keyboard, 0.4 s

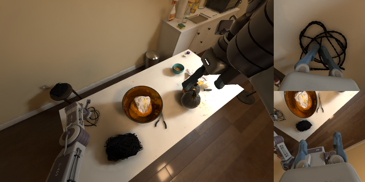R 170 210 147, 0 100 0, 100 0 6, 72. L -375 772 250, -7 97 22, 89 16 -43, 1. Base. Camera 1544, 0 86 52, 100 0 0

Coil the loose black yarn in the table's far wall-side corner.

L> z20
